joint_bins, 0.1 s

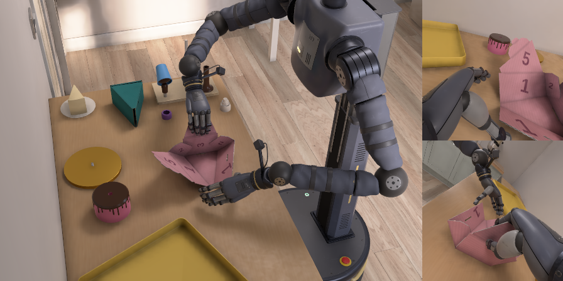R joints 52 36 -68 103 90 -48 -39, 460 7 951, 2 28 -96, 5 96 28, 0, tips 15 41 123, 21 52 124, 4 54 126, -12 55 122, -28 58 110. L joints -12 43 -13 117 35 -30 64, 470 202 893, 26 -72 -64, -95 -32 -3, 96, tips 15 22 118, 21 -113 120, 4 -114 121, -13 -115 117, -27 -109 99. Torso joints 761. Base. Camera 842 1375 2167, -21 -72 -66, -96 29 0

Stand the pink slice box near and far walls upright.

128 128 128 128 128 128 128 0 128 128 128 128 128 128 128 128 128 128 128 128 128 128 128 132 124 128 128 125 118 132 255 128 121 131 127 132 130 128 129 129 128 128 128 128 128 128 128 128 128 128
